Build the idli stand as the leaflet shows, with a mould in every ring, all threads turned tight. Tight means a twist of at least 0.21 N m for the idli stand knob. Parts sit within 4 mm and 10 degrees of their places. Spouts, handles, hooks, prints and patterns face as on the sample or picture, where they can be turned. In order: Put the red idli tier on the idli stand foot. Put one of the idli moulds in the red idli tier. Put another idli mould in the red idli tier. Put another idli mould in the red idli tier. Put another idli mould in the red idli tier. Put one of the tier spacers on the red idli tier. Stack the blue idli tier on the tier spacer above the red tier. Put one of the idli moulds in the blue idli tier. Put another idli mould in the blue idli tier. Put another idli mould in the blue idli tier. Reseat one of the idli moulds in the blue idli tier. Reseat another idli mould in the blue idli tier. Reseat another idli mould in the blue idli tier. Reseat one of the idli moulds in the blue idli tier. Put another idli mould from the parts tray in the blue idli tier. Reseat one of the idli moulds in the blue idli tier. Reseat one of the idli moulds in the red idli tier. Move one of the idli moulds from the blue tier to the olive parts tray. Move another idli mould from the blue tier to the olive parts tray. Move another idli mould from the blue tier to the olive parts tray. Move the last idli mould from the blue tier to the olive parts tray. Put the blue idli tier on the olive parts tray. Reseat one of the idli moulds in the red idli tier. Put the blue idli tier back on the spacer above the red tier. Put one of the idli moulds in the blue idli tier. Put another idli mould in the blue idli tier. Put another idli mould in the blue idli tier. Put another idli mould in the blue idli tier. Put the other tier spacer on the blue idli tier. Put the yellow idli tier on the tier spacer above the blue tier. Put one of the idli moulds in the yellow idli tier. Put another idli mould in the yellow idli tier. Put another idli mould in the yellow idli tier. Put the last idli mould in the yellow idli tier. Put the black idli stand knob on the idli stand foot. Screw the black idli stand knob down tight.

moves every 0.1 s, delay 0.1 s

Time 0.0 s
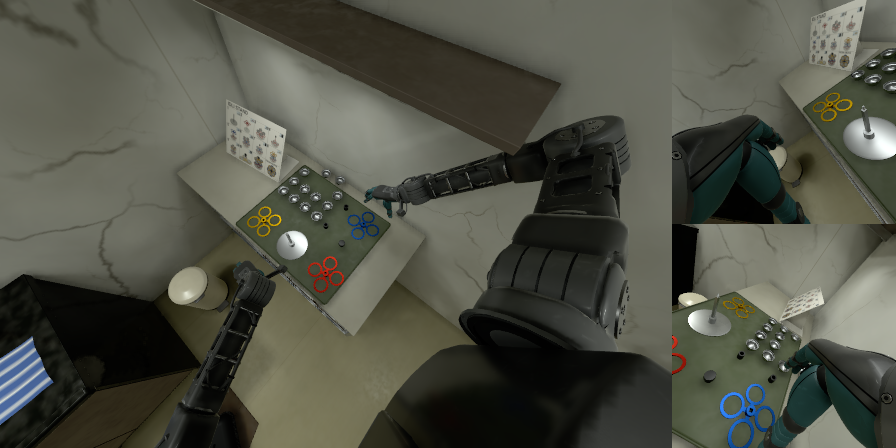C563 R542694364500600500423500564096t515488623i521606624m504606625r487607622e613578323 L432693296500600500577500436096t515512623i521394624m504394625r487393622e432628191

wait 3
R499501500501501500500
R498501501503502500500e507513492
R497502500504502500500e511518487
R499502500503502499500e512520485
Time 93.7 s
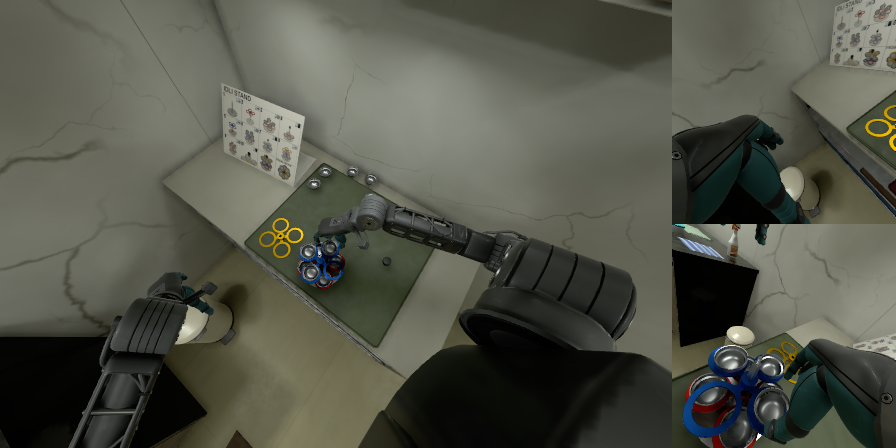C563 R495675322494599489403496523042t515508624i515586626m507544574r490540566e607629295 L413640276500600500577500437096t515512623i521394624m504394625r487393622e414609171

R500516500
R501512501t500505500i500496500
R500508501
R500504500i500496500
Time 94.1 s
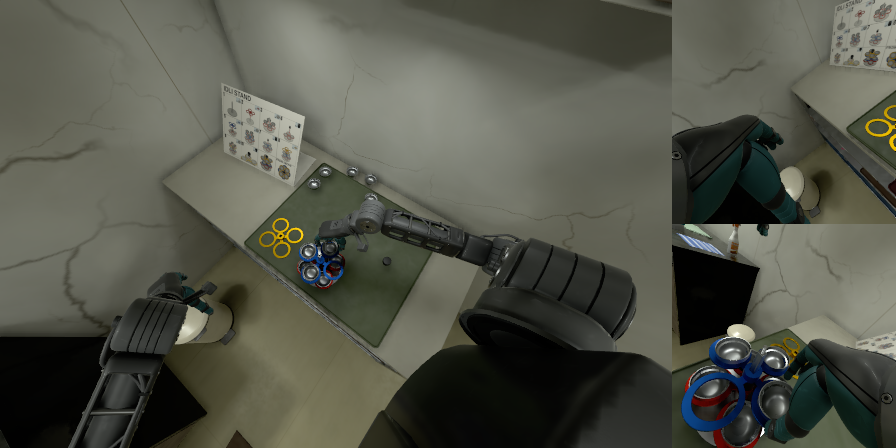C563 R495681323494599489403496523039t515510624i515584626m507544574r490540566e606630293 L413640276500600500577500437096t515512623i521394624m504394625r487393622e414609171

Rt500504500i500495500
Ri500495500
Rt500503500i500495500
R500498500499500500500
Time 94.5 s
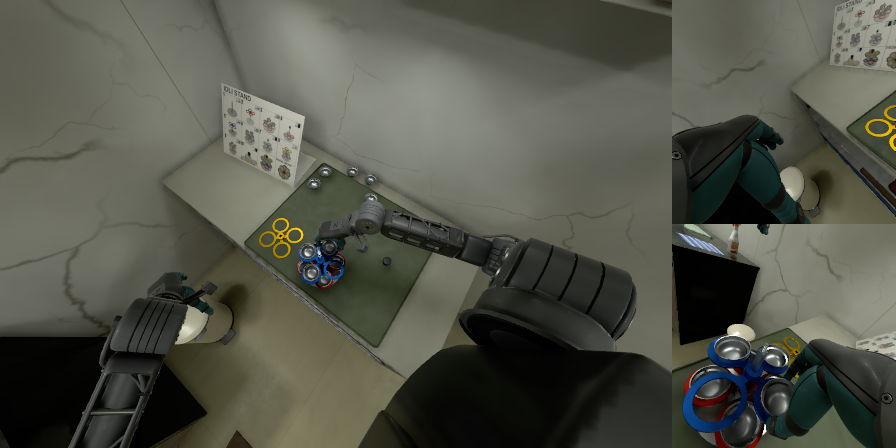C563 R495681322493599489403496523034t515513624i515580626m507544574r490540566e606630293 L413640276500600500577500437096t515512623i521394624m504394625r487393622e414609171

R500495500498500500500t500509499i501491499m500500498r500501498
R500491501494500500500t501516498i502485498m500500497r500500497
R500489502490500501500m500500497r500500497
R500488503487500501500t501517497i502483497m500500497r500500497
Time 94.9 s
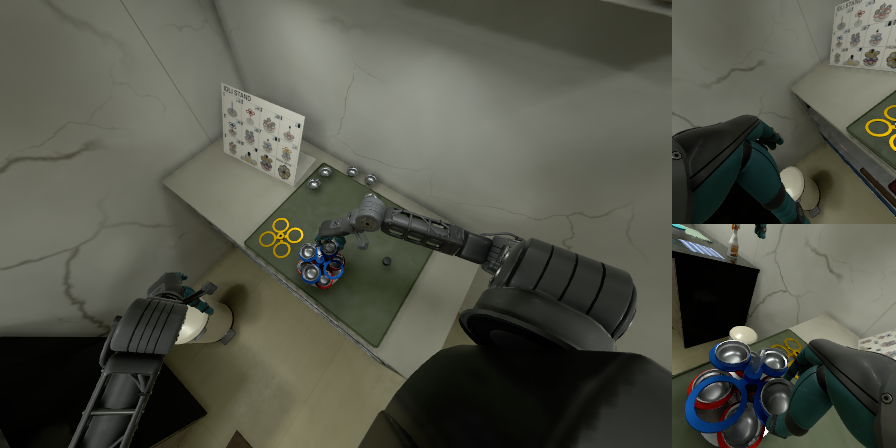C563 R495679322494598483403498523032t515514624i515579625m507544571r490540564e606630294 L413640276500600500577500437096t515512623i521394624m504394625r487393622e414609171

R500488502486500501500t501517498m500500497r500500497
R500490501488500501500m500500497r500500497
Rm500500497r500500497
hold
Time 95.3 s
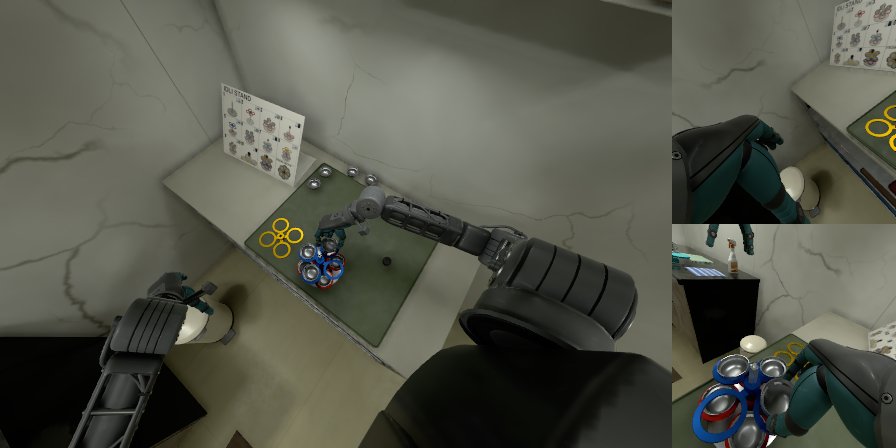C563 R495675322492594467403500524032t515514624i515578625m507544568r490540560e605628298 L413640276500600501577500437096t515512623i521394624m504394625r487393622e414609171

R500500499m500500497r500501497
hold
R500501500
R500509499m500501498r500501499
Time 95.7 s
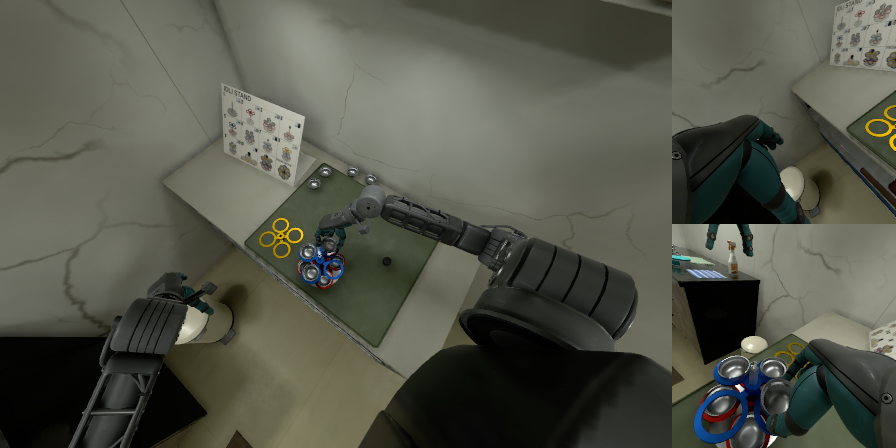C563 R495675322492594467403500524032t515514624i515578625m507544565r490541557e604628298 L413640276500600500577500437096t515512623i521394624m504394625r487393622e414609171

R501516499
R501518499
R500514500t501513498i501488498r500501500
R500509500t500504500i500496500r500501500
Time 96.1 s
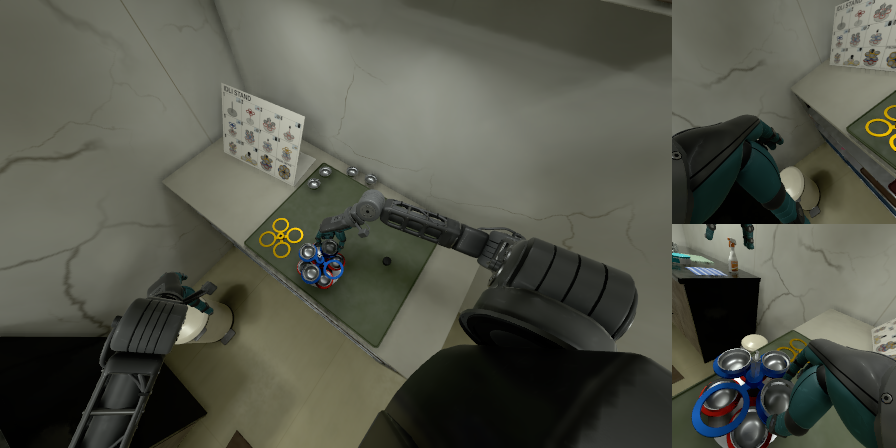C563 R495680322492594467403500524032t515514624i515578625m507545563r490542556e604629297 L413640276500600500577500437096t515512623i521394624m504394625r487393622e414609171

Rt500499500i500501500m500500501r500499500
R500501500t500497500i500503500r500499500
Rt500495500i500505500
Rt500495500i500505500m500499505r500499504
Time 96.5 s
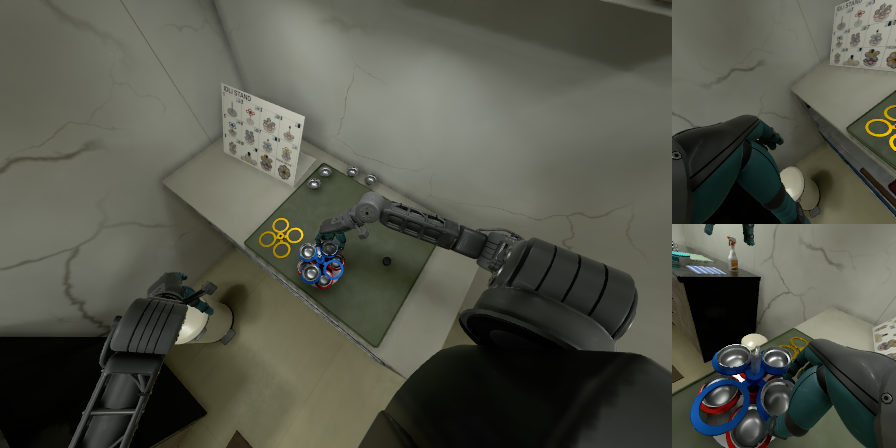C563 R495682322492594467403500524036t515512624i515581625m507545564r490542556e604630297 L413640276500600500577500437096t515512623i521394624m504394625r487393622e414609171

Rt500497500m500500506r500499505
Ri500501500m500500506r500498506
R500497502t500499500i500501500m500500505r500499506
R501491504i500501500m500499504
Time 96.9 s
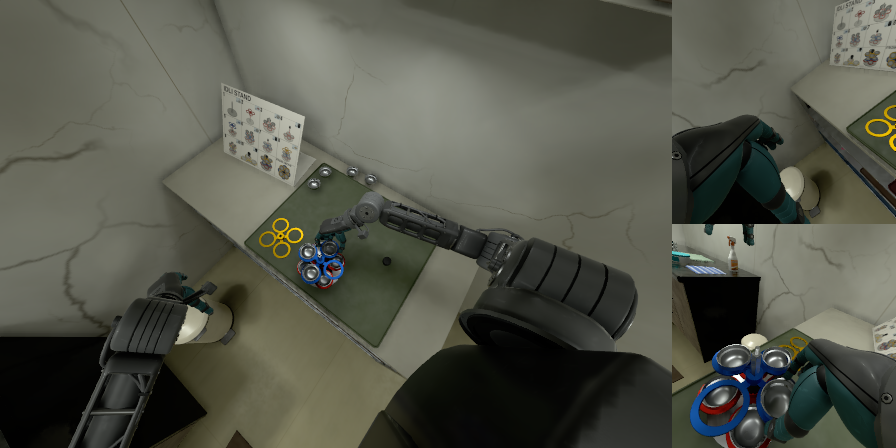C563 R495682322492594467403500524042t515508624i515585625m507544570r490540562e604630297 L413640276500600500577500437096t515512623i521394624m504394625r487393622e414609171

R505488510
R509490516501501499500m500500502
R516495524503503499500
R522500532504505498500r500500501
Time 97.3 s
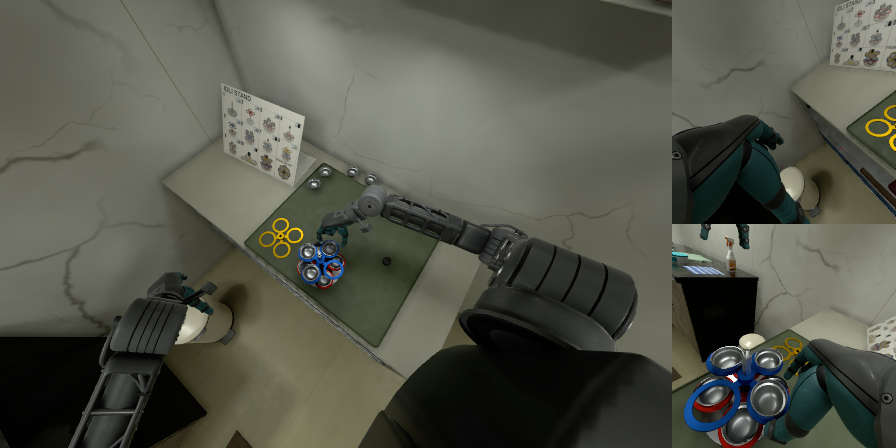C563 R497678327492594468403501524043t515507624i515586625m507544574r490540565e605628299 L413640276500600501577500437096t515512623i521394624m504394625r487393622e414609171

R528504539505507497500
R531506544507508497500e510492499
R532508545508509497500
R533510544508510496500
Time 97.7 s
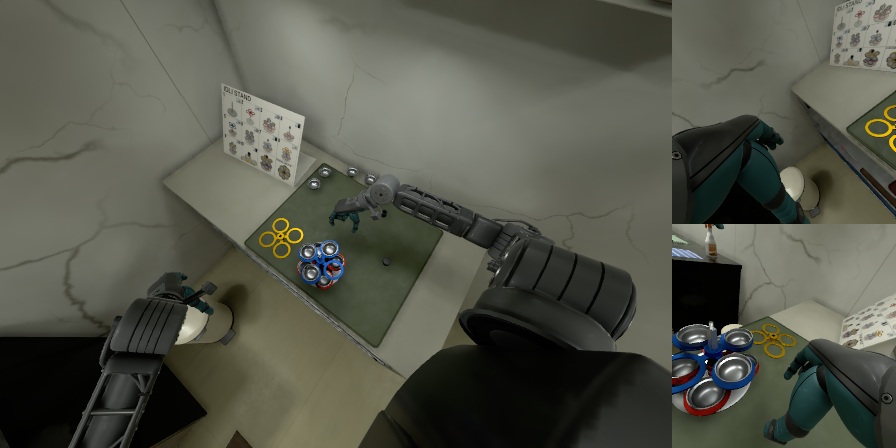C563 R508680343493597476406501534043t515507624i515586625m507544574r490540566e609624300 L413640276500600501577500437096t515512623i521394624m504394625r487393622e414609171

R532510545508510496500
R532509545508510496500
R532510545508510496500
R532510544508509496500
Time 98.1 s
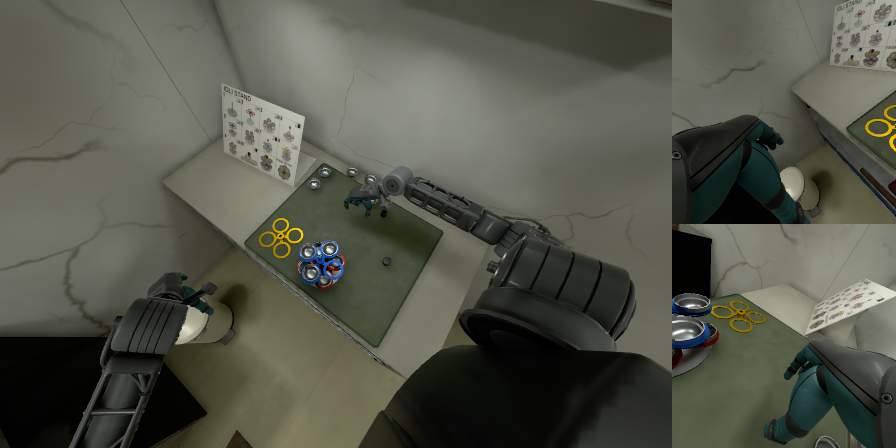C563 R521684361495599487412502547043t515507624i515586625m507544574r490540566e612622299 L413641276500600501577500437096t515512623i521394624m504394625r487393622e414610171

R531510543508508496500
R528510540507507497500
R523511533505506498500
R517512524503504498500
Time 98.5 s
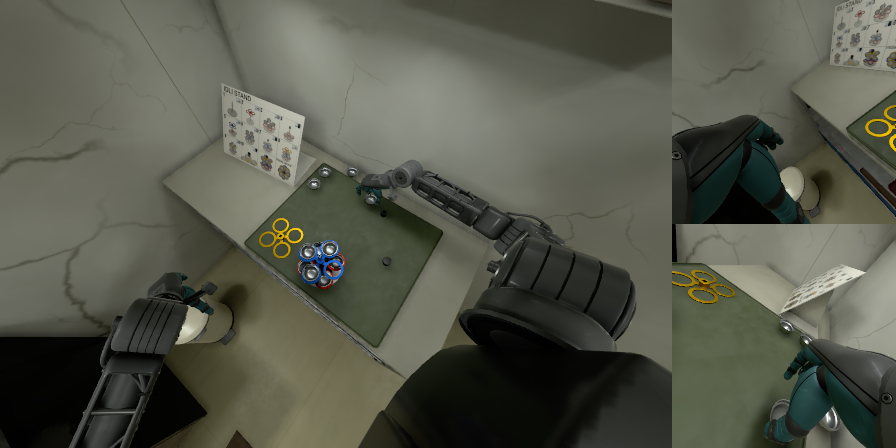C563 R533688379499600497417500556043t515507624i515586625m507544574r490540566e612621301 L413641276500600501577500437096t515512623i521394624m504394625r487393622e414610171

R510510514502503499500
R504505506
hold
hold
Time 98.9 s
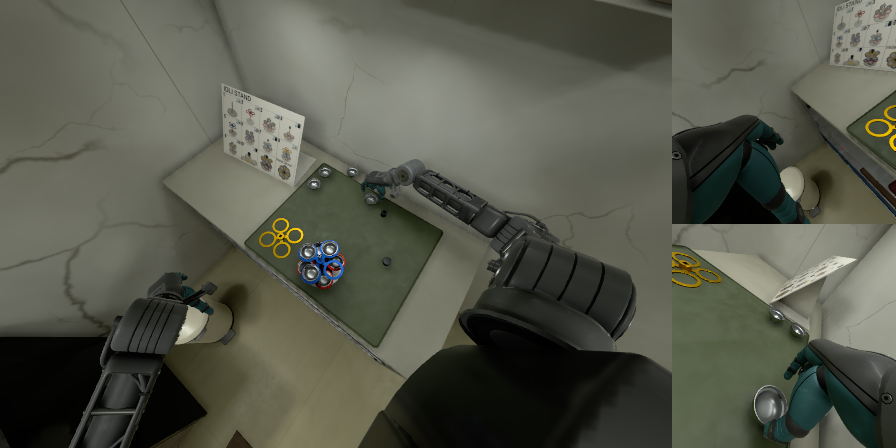C563 R537691384500600500419500559043t515507624i515586625m507544574r490540566e610622302 L413641276500600500577500437096t515512623i521394624m504394625r487393622e414610171

hold
R499489499
R499478498
R497471496
R494471492
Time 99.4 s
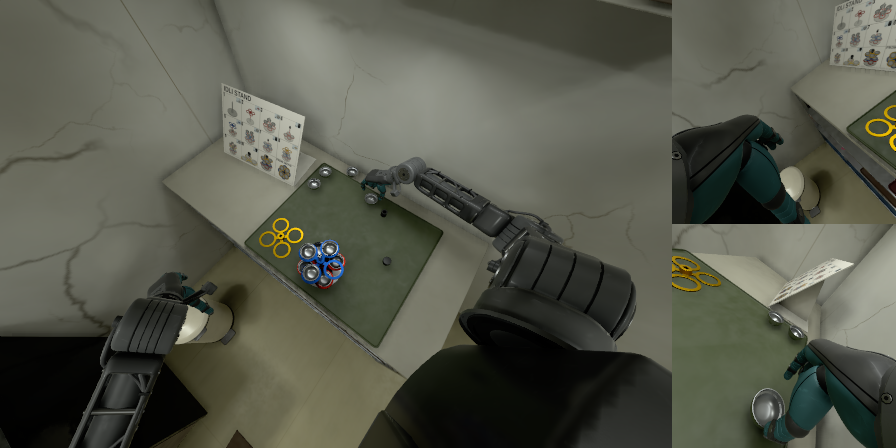C563 R537687384500600500419500559043t515507624i515586625m507544574r490540566e612620302 L413640276500600500577500437096t515512623i521394624m504394625r487393622e414609171

R490474485
R486477481
R483481475
R479485470
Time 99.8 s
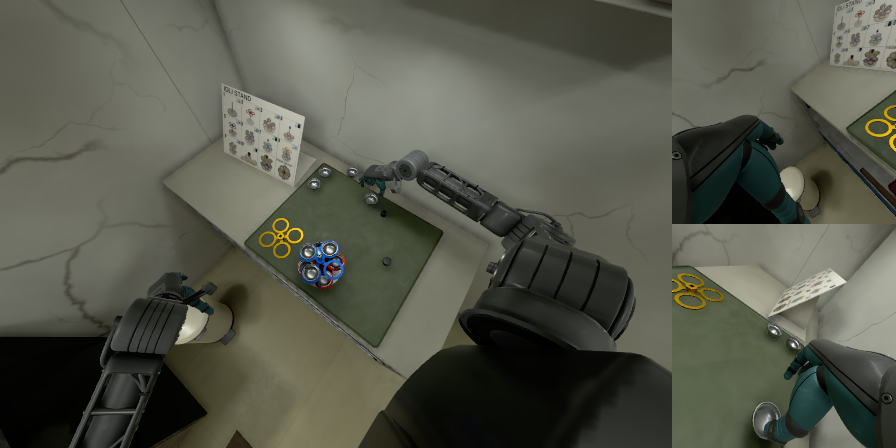C563 R533676378500600500419500559043t515507624i515586625m507544574r490540566e615618301 L413641276500600500577500437096t515512623i521394624m504394625r487393622e414610171

R475489464500499500500
R472491460500497500500
R470493456500493500500
R468494454501487499500
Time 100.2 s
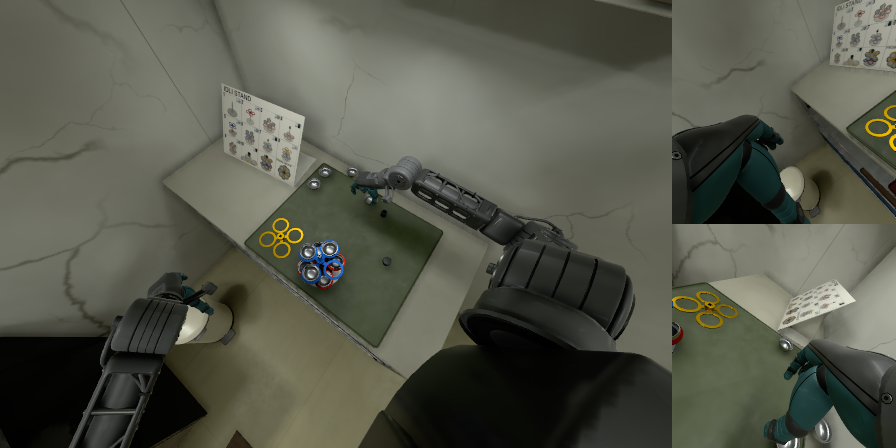C563 R524671365500600500418500558043t515507624i515586625m507544574r490540566e616620297 L413641276500600500577500437096t515512623i521394624m504394625r487393622e414609171

R467494454502483499500
R467493455502481500500
R469494456501481500500
R471494457501480500500
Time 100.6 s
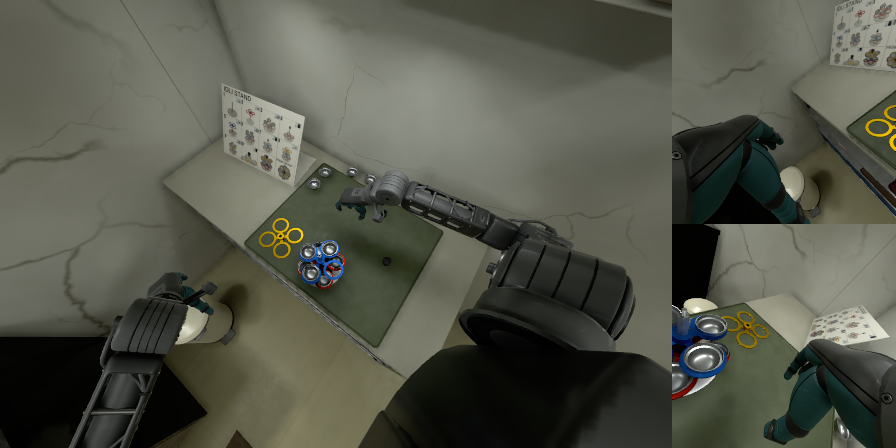C563 R511669346501600503408499540043t515507624i515586625m507544574r490540566e614621298 L413640276500600500577500437096t515512623i521394624m504394625r487393622e414610171

R471495458501480500500e489504511
R472495459501481500500
R471495459502481500500
R472494459502481500500
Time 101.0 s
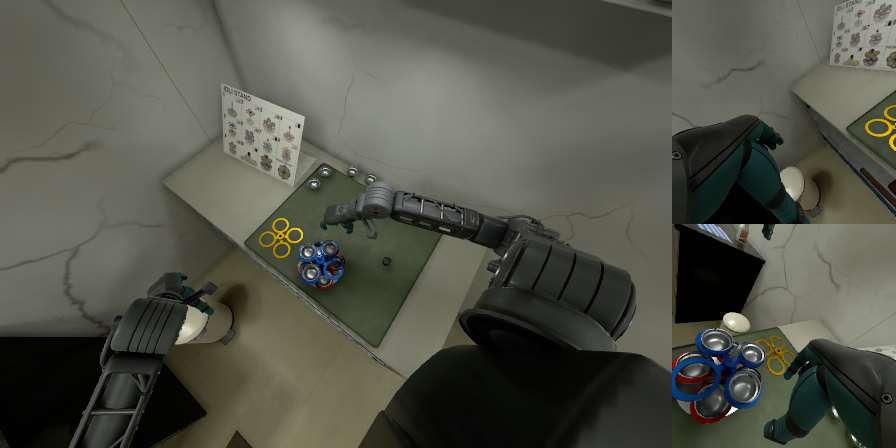C563 R499666329500600505401499514043t515507624i515586625m507544574r490540566e610622303 L413640276500600500577500437096t515512623i521394624m504394625r487393622e414610171

R472496460501481499500
R472497460501482499500
R474501463501484500500
R477506467501486500500
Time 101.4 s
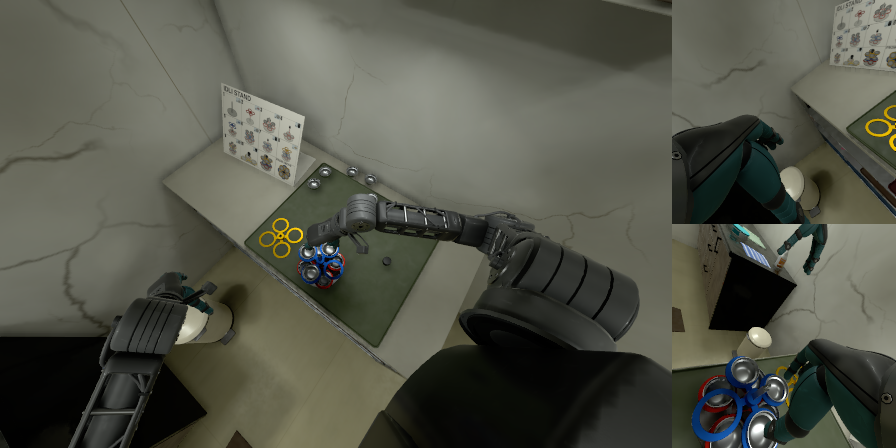C563 R488665313500600508401501488043t515507624i515586625m507544574r490540566e601625307 L413640276500600500577500437096t515512623i521394624m504394625r487393622e414609171

R482512474501489500500
R486515480500491500500
R491521486500493500500
R495523492500494500500e495507493
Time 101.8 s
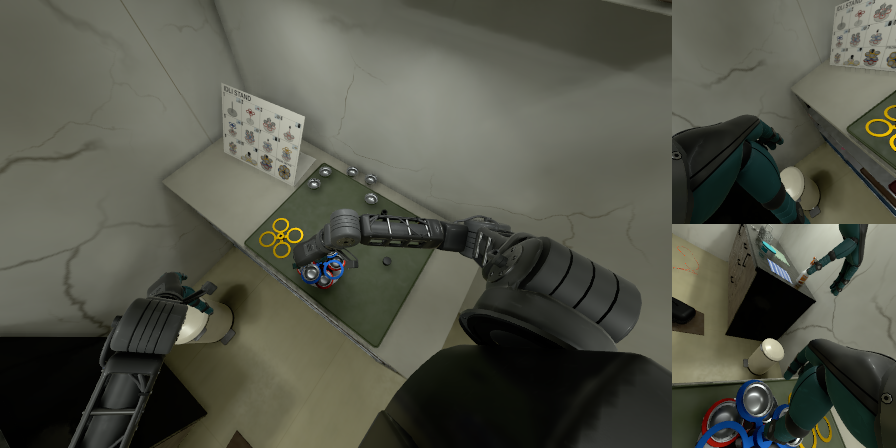C563 R480668302498600509404501471043t515507624i515586625m507544574r490540566e592630307 L413640276500600500577500437096t515512623i521394624m504394625r487393622e414609171

R498516496501496500500
hold
R500501500
hold
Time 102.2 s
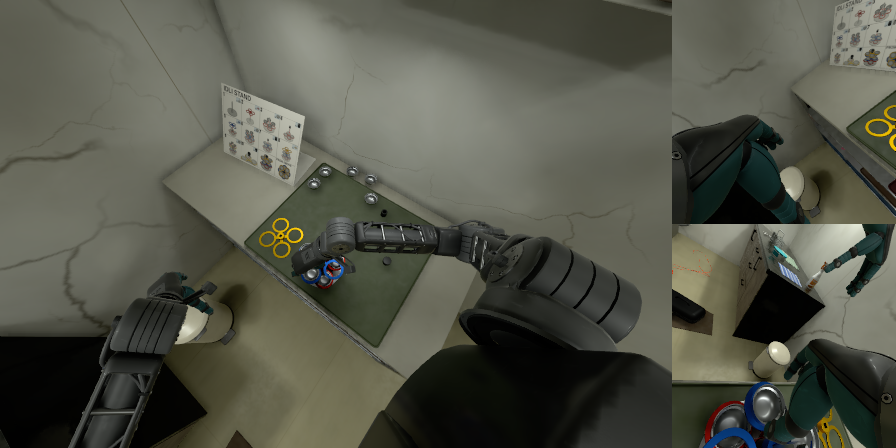C563 R479675300498600510406502466043t515507624i515586625m507544574r490540566e591632305 L413640276500600500577500437096t515512623i521394624m504394625r487393622e414609171

R500500500
R500503500
R500509500
R501515500
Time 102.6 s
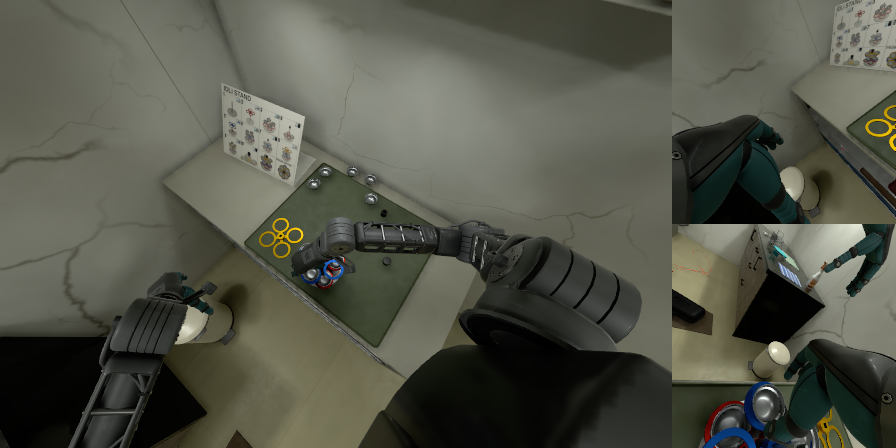C563 R479675300498600510406501466043t515507624i515586625m507544574r490540566e591632305 L413640276500600500577500437096t515512623i521394624m504394625r487393622e414609171

R501515500
R501512500t500504500i500495500
R500508500
R499504500t500504500i500495500
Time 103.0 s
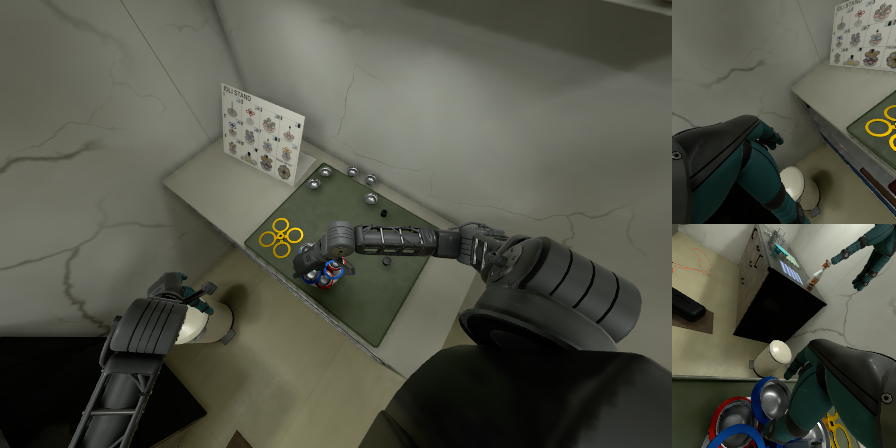C563 R479681300498600509406501466042t515508624i515585625m507544574r490540566e591632304 L413640276500600500577500437096t515512623i521394624m504394625r487393622e414609171

Rt500504500i500495500
R500500500i500495500
Rt500503500i500495500
R500497500499500500500
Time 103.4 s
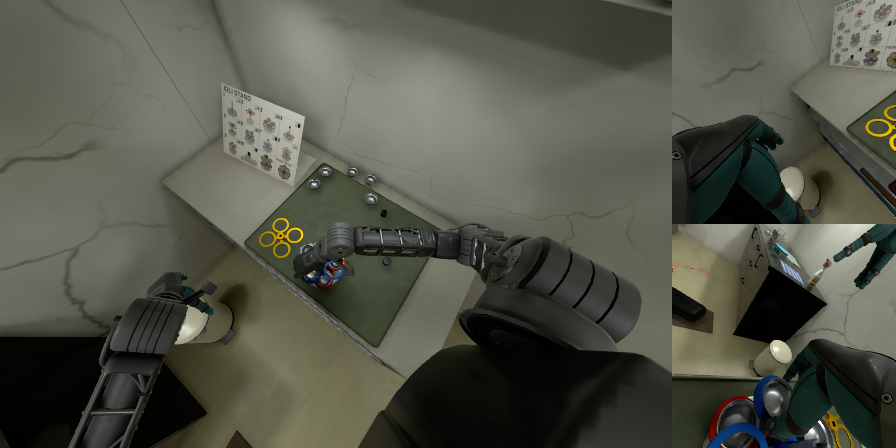C563 R479682300498600509406501466035t515512625i515579625m507544574r490540566e591633304 L413640276500600500577500437096t515512623i521394624m504394625r487393622e414609171

R500492501498500500500t501509499i501491499m500500497r500501498
R499486501496500499500t501516498i502485497r500500497
R498481501493500498500m500500497r500500497
R497483500492500498500t501518498i502483497m500500497r500500497
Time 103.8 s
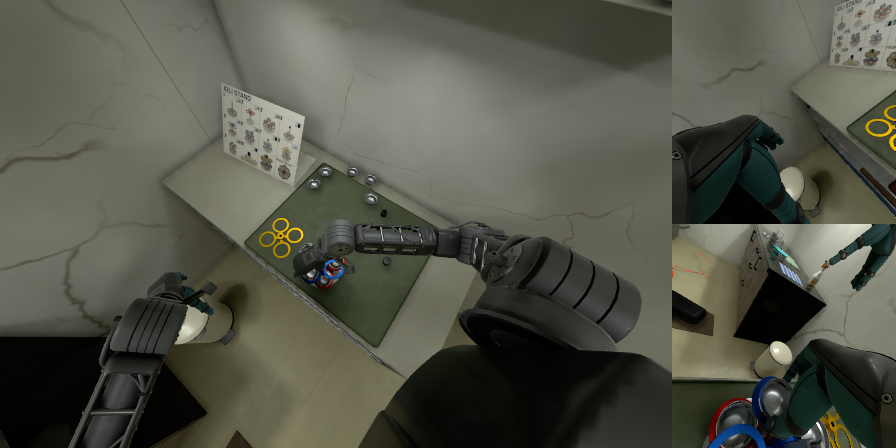C563 R479679300498600507406501466033t515513624i515577625m507544572r490540565e591632305 L413640276500600500577500437096t515512623i521394624m504394625r487393622e414609171

R498490501m500500497r500500497
Rm500500497r500500497
Rm500500497r500500497
hold
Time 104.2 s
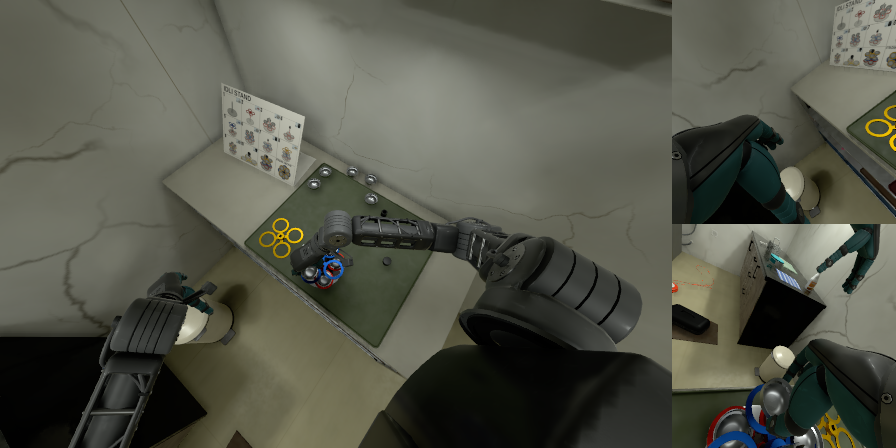C563 R478674300500600500406500466032t515513625i515577625m507544568r490540561e589631307 L413640276500600500577500437096t515512623i521394624m504394625r487393622e414609171

R500502500m500500497r500501497
R501509500502500501500
R502516499503500501500m500500497
R502518499m500501498r500501499
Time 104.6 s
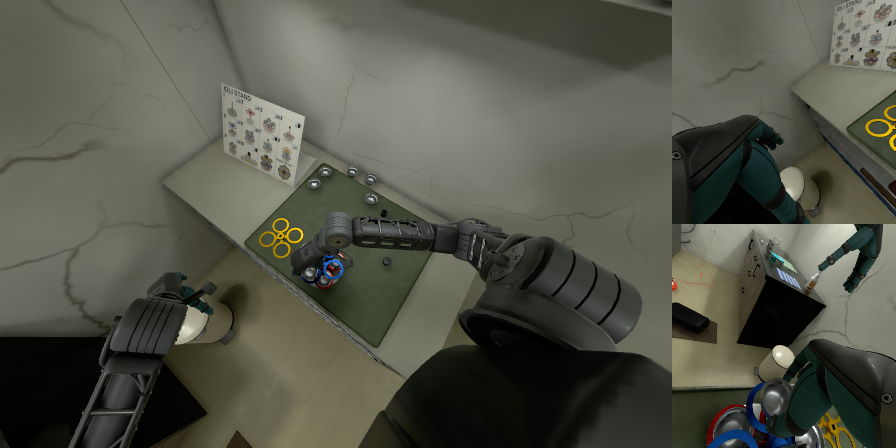C563 R479677300500600501406500466032t515513625i515577625m507544565r490541557e590632306 L413640276500600500577500437096t515512623i521394624m504394625r487393622e414609171

R500515500t501513498i501488498
R500509500t500504500i500496500m500500501
R500504500t500499500i500501500r500499501
Rt500497500i500503500
